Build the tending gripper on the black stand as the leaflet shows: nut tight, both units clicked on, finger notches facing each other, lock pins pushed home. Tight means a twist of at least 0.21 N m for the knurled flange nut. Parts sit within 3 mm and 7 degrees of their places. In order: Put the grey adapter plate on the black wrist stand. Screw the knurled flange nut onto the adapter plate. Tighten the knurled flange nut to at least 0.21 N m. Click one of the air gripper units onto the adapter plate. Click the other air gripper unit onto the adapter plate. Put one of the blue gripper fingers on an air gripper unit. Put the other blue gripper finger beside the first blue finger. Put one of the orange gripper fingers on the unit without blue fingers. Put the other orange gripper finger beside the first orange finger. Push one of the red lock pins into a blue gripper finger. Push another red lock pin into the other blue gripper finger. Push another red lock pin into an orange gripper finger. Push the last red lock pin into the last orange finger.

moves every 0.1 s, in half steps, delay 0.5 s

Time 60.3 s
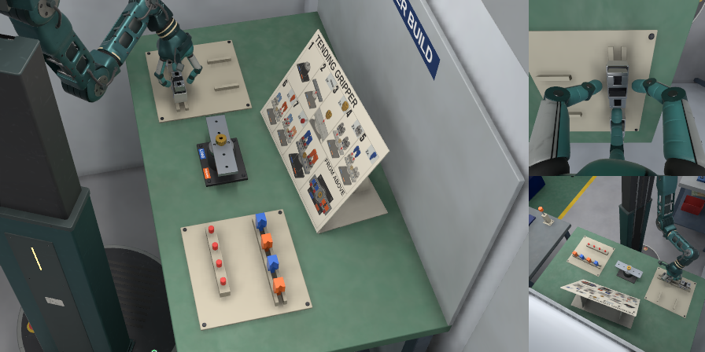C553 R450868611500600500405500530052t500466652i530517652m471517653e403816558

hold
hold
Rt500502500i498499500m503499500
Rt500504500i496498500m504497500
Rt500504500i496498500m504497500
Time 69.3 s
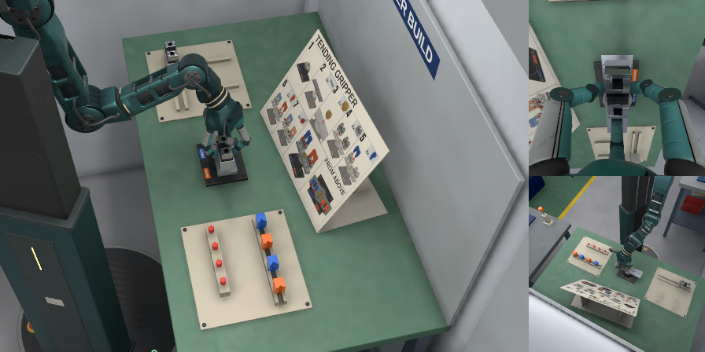C553 R484857542500600498405500532036t500472651i526515652m482511650e405819537

Rm490506504
R498494501m489506504
R500484500i500500501m488507504
R501476502m490505502
R500466503500500497500m500500499
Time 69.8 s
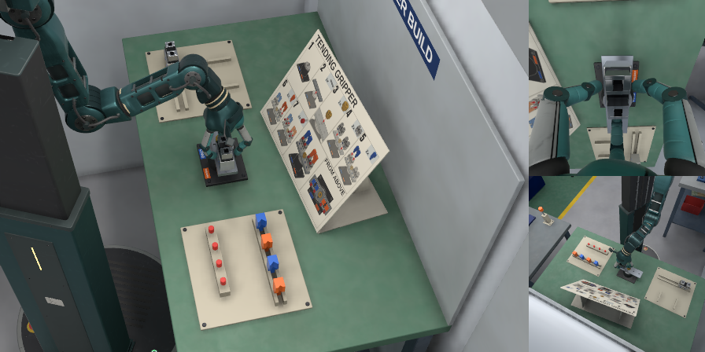C553 R484857542500600498405500532047t500466652i530517652m476514650e405819537

R494458512504500492500m504497499
R485456526508500487500m505497499
R472462549513500478500
R461470572518500467500
R453480590523498460500
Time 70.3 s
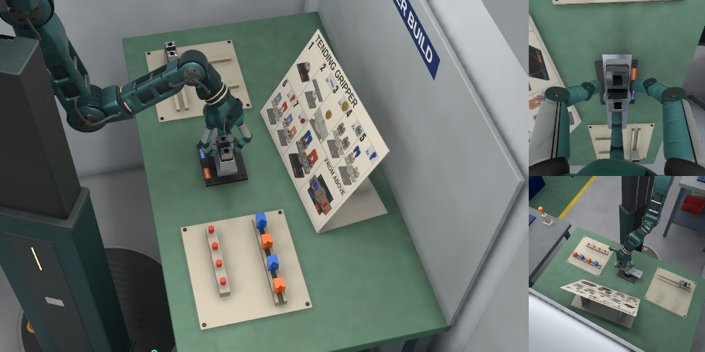C553 R484852542501600498405501532056t500466652i530517653m465520653e407819537

R449490598527498460500
R448496601528498467500
R451502604528496474500
R452508606528494484500
R455514606525494494500
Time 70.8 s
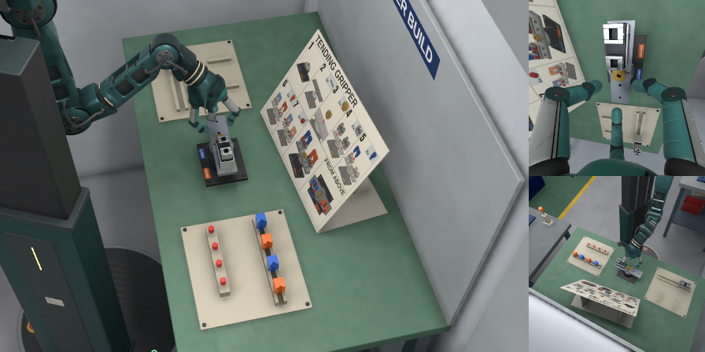C553 R477842558526596511408521533052t500466652i530517653m470517653e391820535

R453518605521494502500
R453520605518494507500
R453522605514492512500
R452524603512492516500
R451524602508494517500
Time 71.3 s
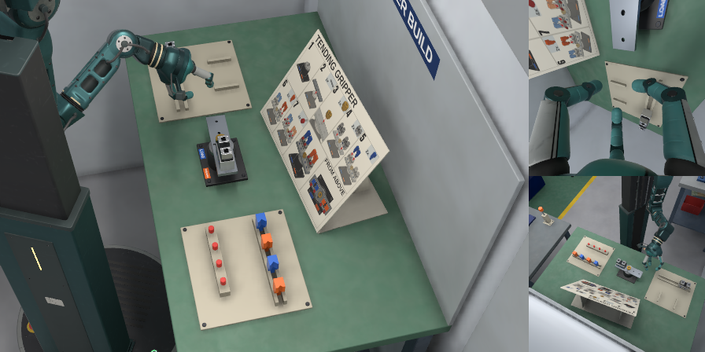C553 R464843587544583534413532537052t500466652i530517653m470517653e383819525

R451522602503494518500
R455518594501494514500
R461516579500496513500
R472512556500496510500
R482506533499498506500
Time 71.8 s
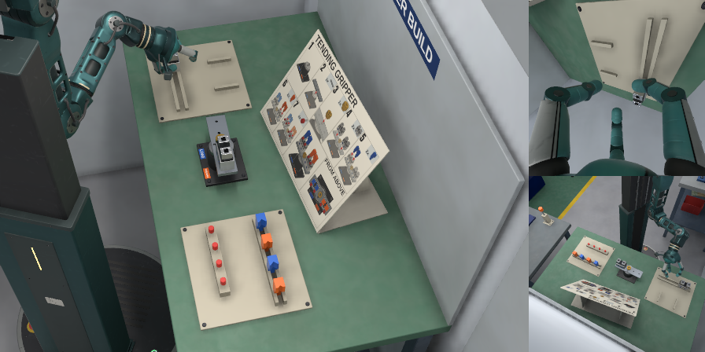C553 R450849616534582547408518535052t500466652i530517653m470517653e391820536

R491502514500498503500
hold
hold
hold
hold
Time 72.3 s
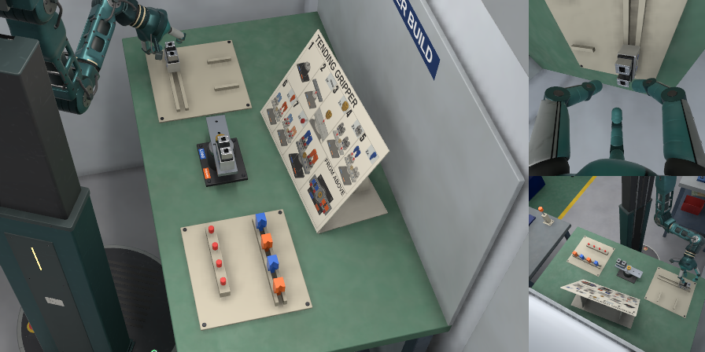C553 R441853636524585548406509532052t500466652i530517653m470517653e395818551

hold
hold
R502500499
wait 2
R501504504489500506500
R504512509478500511500
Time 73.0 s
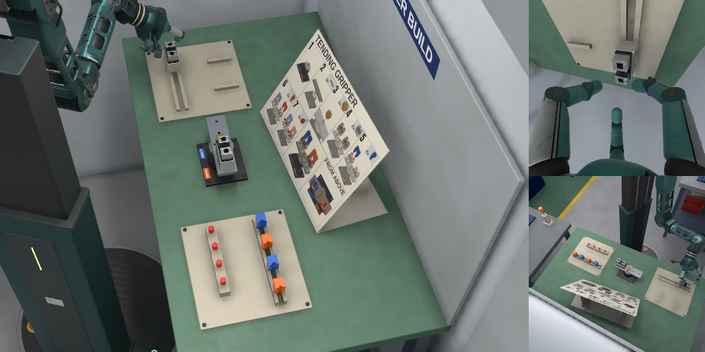C553 R441853636523585548405508531052t500466652i530517653m470517653e395818551

R509520518462500519500
R510528523448500524500
R510530523448500524500
R509534518456500521500
R504536509472500513500
R501538502488500507500
R500538497
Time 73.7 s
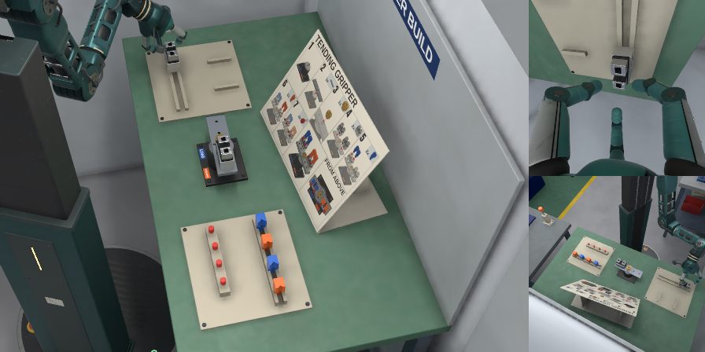C553 R442857638511597523405504530052t500466652i530517653m470517653e401813568

R499534498
R500528500
R501518502
R500508500
hold
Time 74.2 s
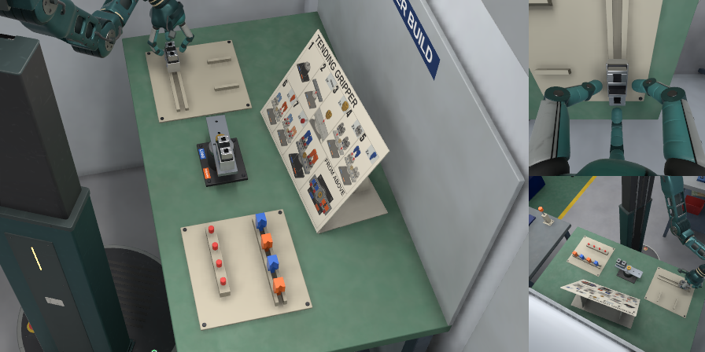C553 R443867640500600500404500529052t500466652i530517653m470517653e406803583

hold
R500500500
hold
hold
Rt500502501i497498500m503499500
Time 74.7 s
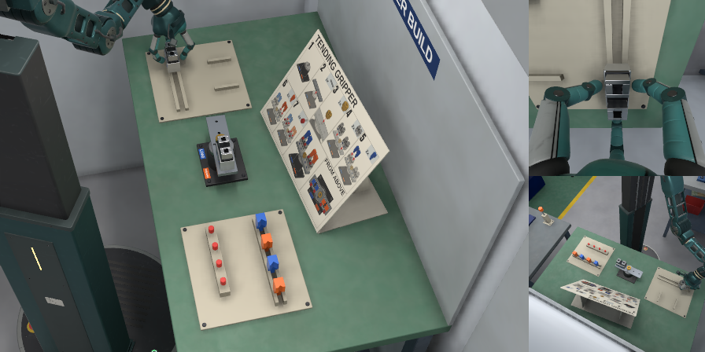C553 R443872640500600500404500529052t500466652i530517653m470517653e406803583

Rt500504501i495497500m504497500
Rt500505500i495497500m504497500
Rt500506500i495497500m504497500
Rt500506500i498499500m504497500
Rt500501500i499500499m504497500
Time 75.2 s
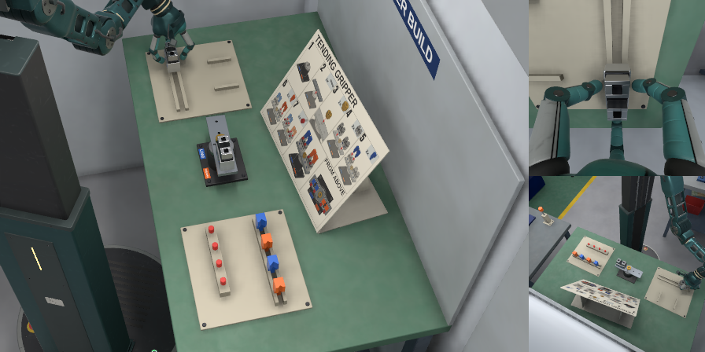C553 R443872640500600500404500529051t500467652i529517653m470517653e406803583

Rt500503499i496498499m502499500
Rt500516494i480488491m517490492
Rt500528486i466480479m531482480
Rt500536479i458476468m540477469
Rm538478470
R500494500t500534480m537479472
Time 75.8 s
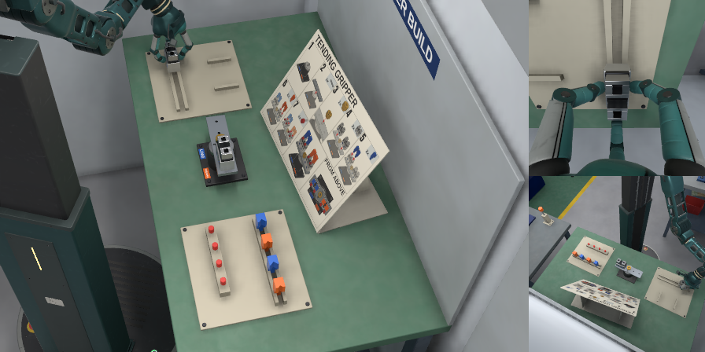C553 R443872640500600500404500529040t500472653i525515653m476514653e406803583

R499488498
R502478496502500499500
R506466491503500498500
R512456473510502493500
R521452452518500487500
R532456426524500482500
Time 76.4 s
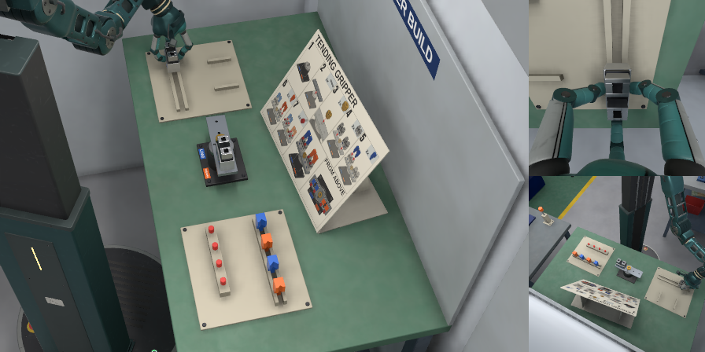C553 R443872640500600500404500529035t500475652i524514652m479512651e406804583

R541460407529500478500
R545462399525502476500
R546462398519502478500
R547464400508502484500
R547468400500502490500
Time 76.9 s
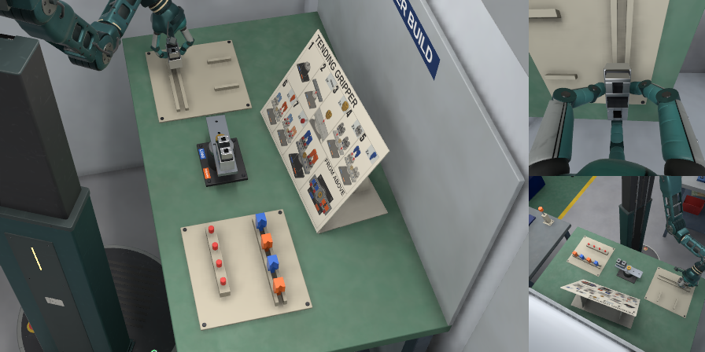C553 R448861630509599513405505530035t500475652i524514652m479512651e403813566

R550472400492502499500
R552476399483502508500
R555484399478502517500i459475468m536480473
R555492404475502524500i459475468m536480473
R549500416476500525500i459475468m536480473
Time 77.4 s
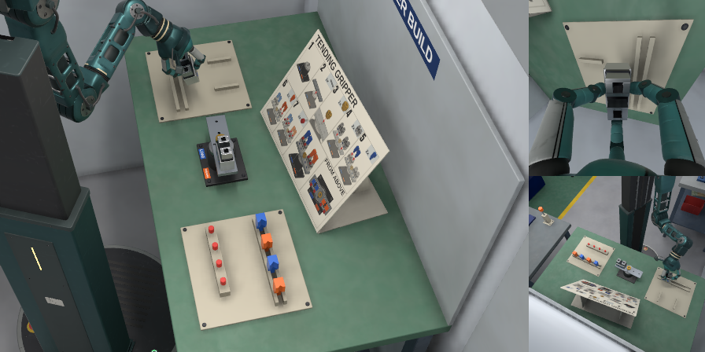C553 R460852605524593526407515532034t500475652i524514652m479512651e395820540

R539510431480500523500i459475468m536480473
R525518454485500516500i459475468m536480473
R514520475492500509500i459475468m536480473
R506516491495500504500i459475468m536480473
R502510499498500501500i459475468m536480473
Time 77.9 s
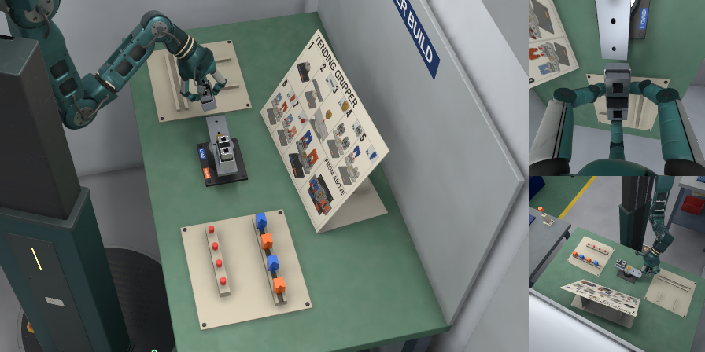C553 R473848577511599510405508531034t500475652i524514652m479512651e402819542

Ri460474468m536480473
R500500500i460474468m536480473
Ri460474468m536480473
Ri460474468m536480473
Ri460474468m536480473
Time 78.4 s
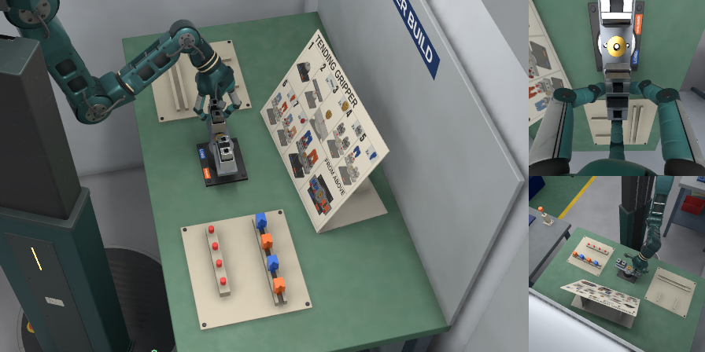C553 R478853568499600501405499531034t500475652i524514652m479512651e407818543

R498500501497500500500i460474468m536480473
R500500503i460474468m536480473
R500504503496500498500t501534480i460474468m537480473
R500506503496500498500t501534480i460474468m537480473
R498510501t501534480i460474468m537481473
R500512500t501534480i460474468m536481473
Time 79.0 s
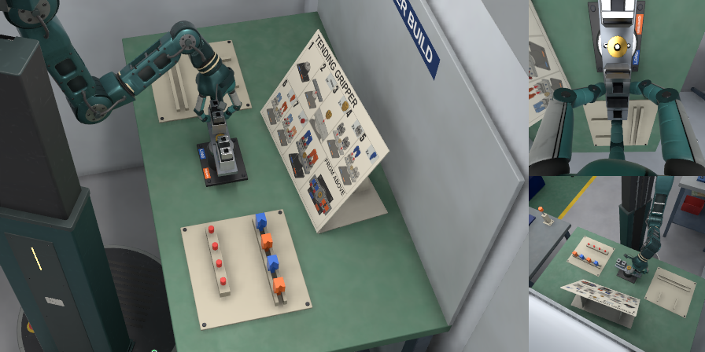C553 R478854568499600500405499531034t500475652i524514652m479512651e407818543

R500516500t501534480i460474468m536481473
R498516501t501534480i460474468m536481474
R498524501t501533480i460474468m536481474
R498530501500500503500t501534480i460474468m536481474
Rt500533481i459476470m536479472
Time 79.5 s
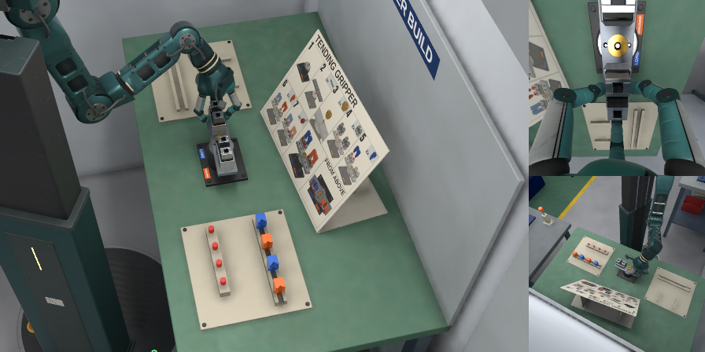C553 R478856568500600498405501531034t500475652i524514652m479512651e406818543

R499520498
R499510498
R499502498
R499496498
R499490498
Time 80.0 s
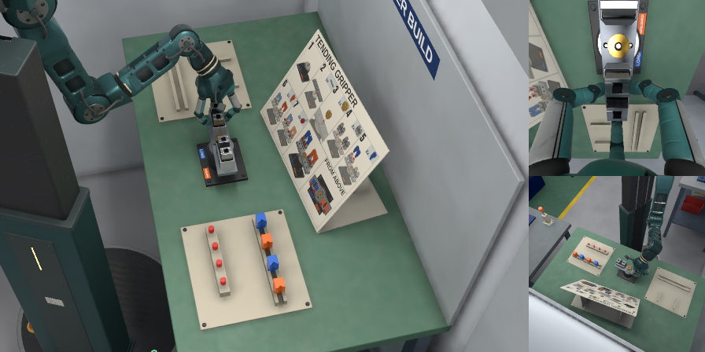C553 R478857569501600498405502530033t500475651i524514651m480511650e407818544

hold
hold
R497496500
hold
hold
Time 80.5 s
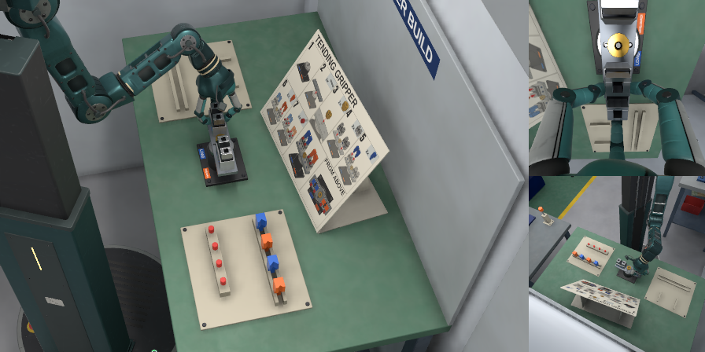C553 R478857569500600498405501530033t500475652i524514652m481511650e407818544

hold
R499498498
hold
hold
hold
